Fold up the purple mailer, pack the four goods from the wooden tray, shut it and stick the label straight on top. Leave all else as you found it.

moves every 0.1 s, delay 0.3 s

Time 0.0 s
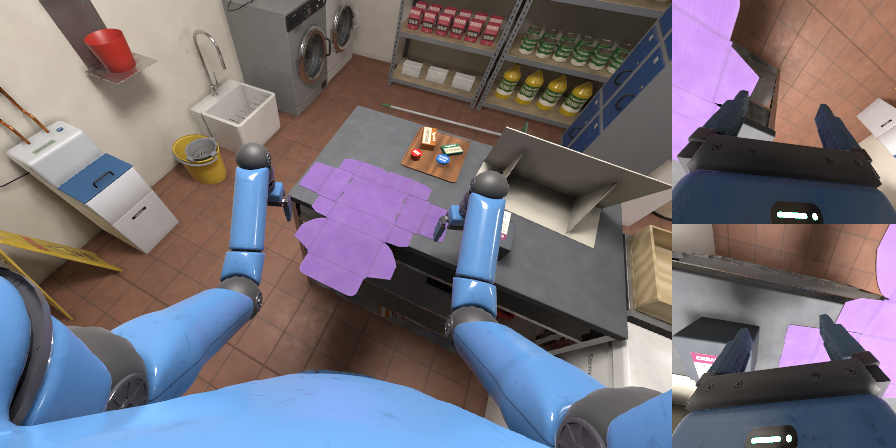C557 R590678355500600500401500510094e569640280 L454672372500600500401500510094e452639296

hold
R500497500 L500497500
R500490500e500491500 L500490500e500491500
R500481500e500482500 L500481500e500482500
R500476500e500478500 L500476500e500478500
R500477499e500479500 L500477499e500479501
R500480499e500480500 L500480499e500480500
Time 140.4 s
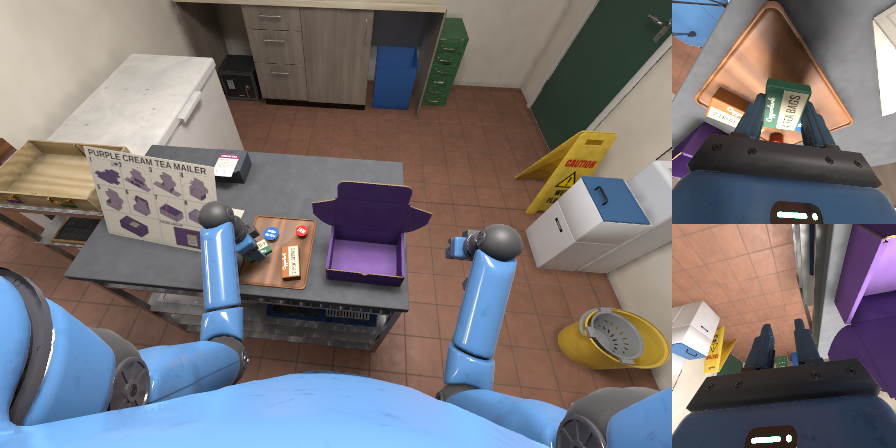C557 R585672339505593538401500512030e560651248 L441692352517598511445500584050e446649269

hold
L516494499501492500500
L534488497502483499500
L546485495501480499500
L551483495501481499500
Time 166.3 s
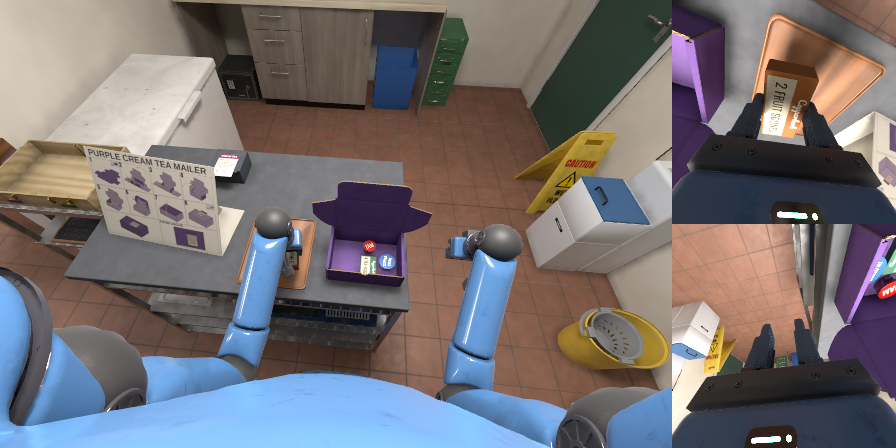C557 R585672339505593538401501512030e560651248 L470679347499597523400500495055e453650263

L565501504502507500500
L560503502502505499500
L546512501501503499500
L529524501
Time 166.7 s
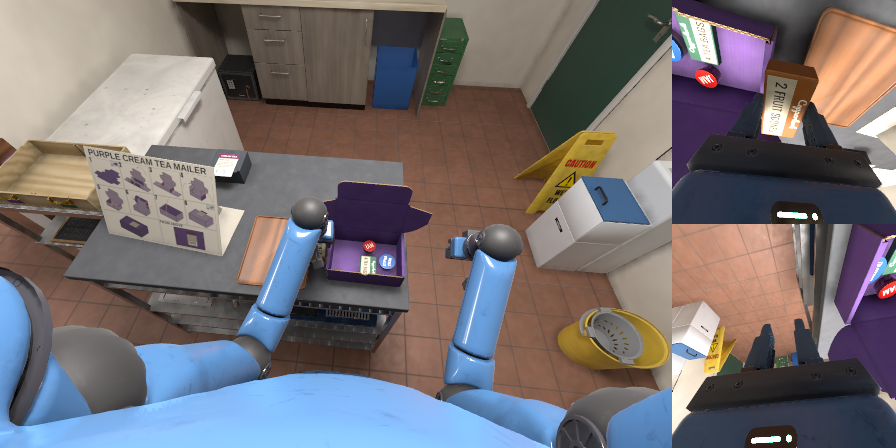C557 R585672339505593537401501512030e560651248 L496676351501597526400499508055e462648271

L513532501497500499500
L503536500495500500500
L499535500496500500500
L499530500498500500500
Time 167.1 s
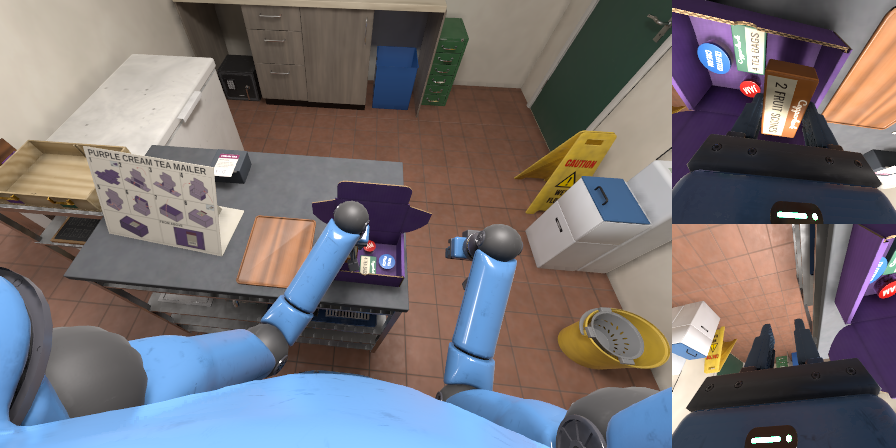C557 R585672339505593538401500512030e560651248 L514683352502597526401499512055e467646274

L499522500499500500500
L499514500
L500507500
L500504499500500500511
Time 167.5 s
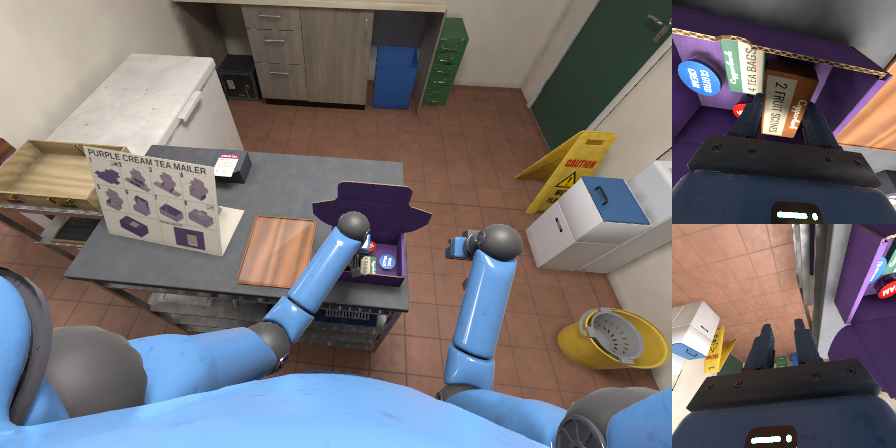C557 R585672339505593537401501512030e560651248 L514698352502598521401500512055e467646275

hold
L499501500
hold
hold
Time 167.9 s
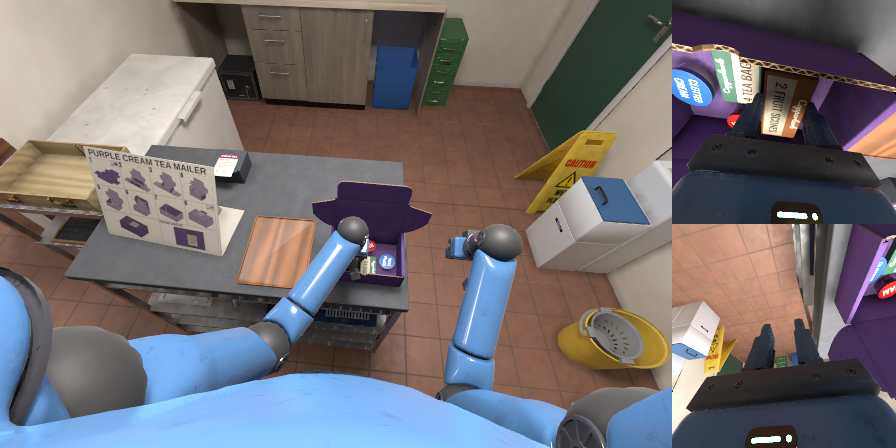C557 R585672339505593538401500512030e560651248 L514701352502598521401500512055e467646275

hold
hold
hold
R486503506500500500504 L500493500
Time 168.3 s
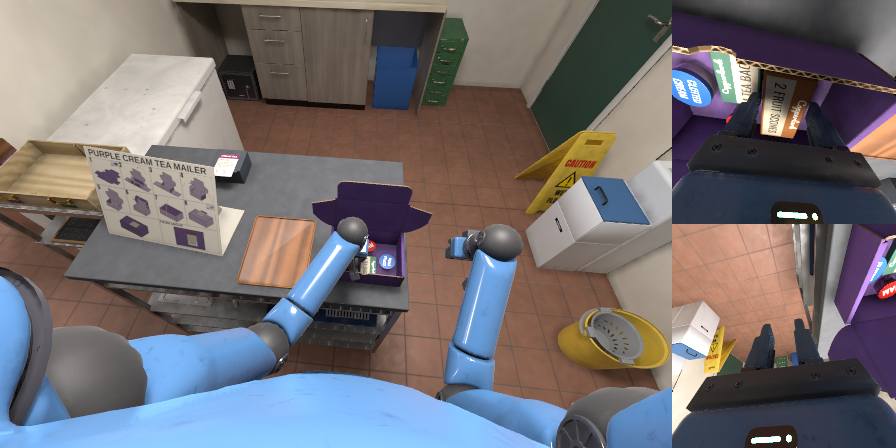C557 R585672339505593538401500512030e560651248 L514701352502598521401500512066e467646275

R471506513 L500484500
R466506515 L500473500
R466506515 L499465500501500500468
R467506515 L494466503503500500500
R467507514 L488474507505500499500
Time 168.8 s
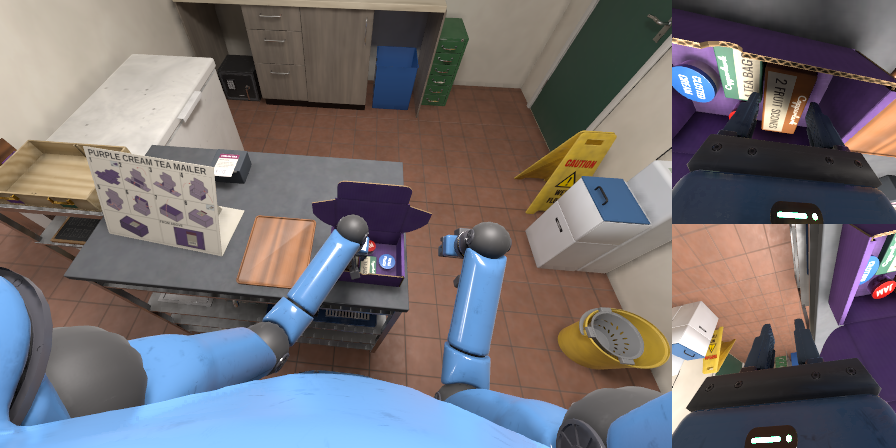C557 R577674343505593537401501512030e559651249 L514697352502598521401500512066e467646275

R468509513500500501500 L480486511507500499500
R469511513 L473497513508500499500
R477515510 L473501513508500499500
R486517506 L477501511507500500500
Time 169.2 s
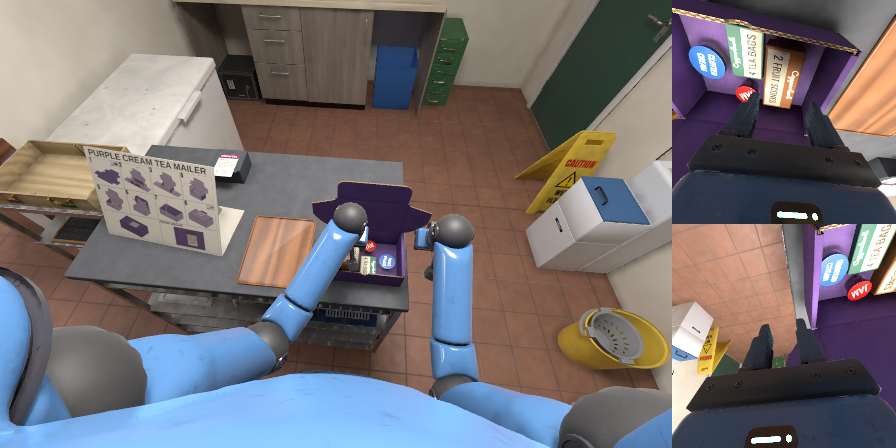C557 R562677349505593537401501512034e557650253 L510683354504596526401500512059e465647274

R494511502 L487500506504499500500
hold
L500500500501500500500
hold
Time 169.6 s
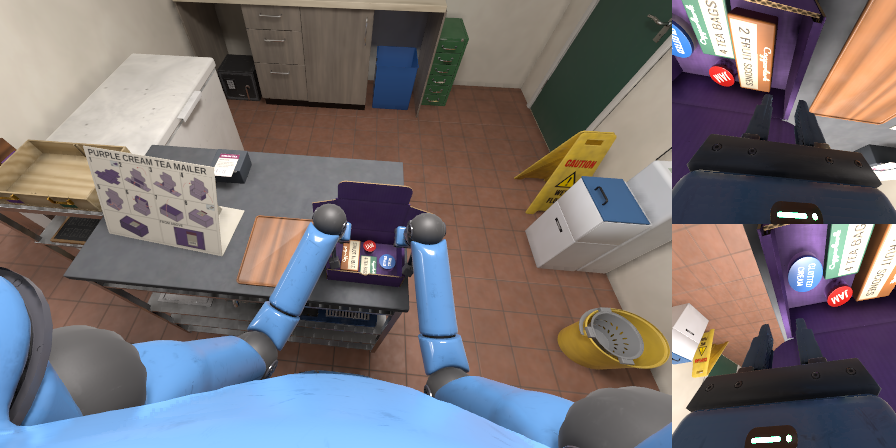C557 R554684353505593537401500512034e556650254 L500684359504593536401500512034e461648270

hold
hold
R500512500 L500512500
R501524500 L501523499
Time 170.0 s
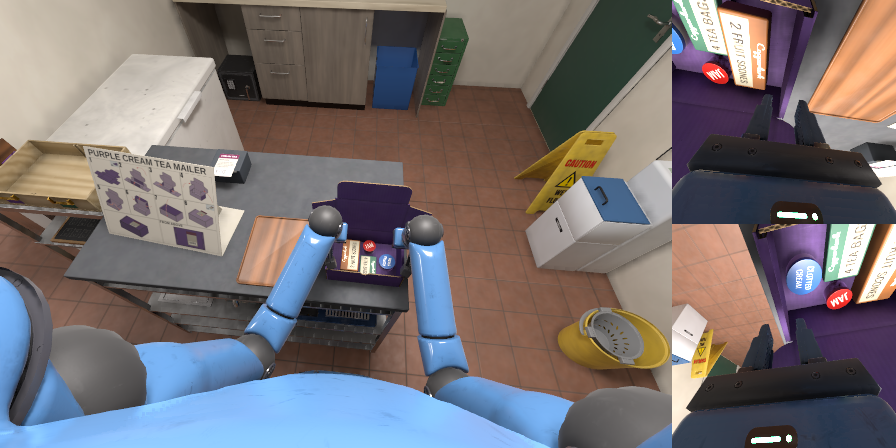C557 R554684353504593537401500512034e556650254 L499684360504593537401500512034e460649269

R501525499 L501525499
R500520499 L500520499
R500512500 L499512499
R500504500 L499505500
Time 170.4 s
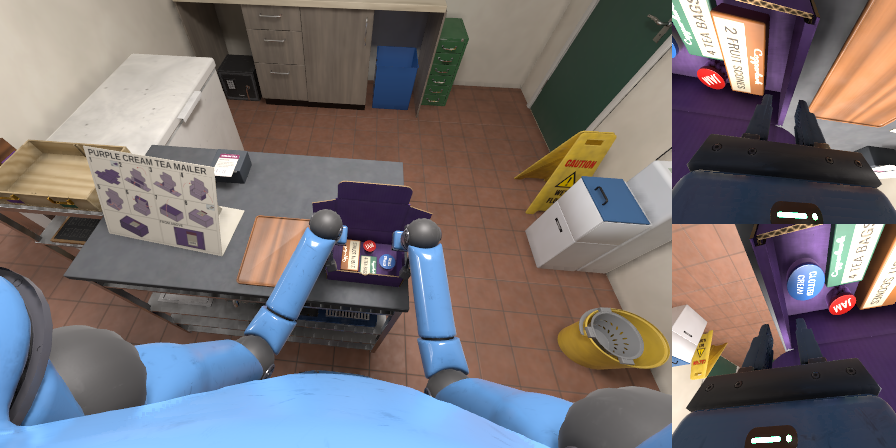C557 R554690353505593537401500512034e556650253 L500690359504593537401500512034e460649268

R500500500
hold
R500500500500500500466 L501499500500500500466
hold
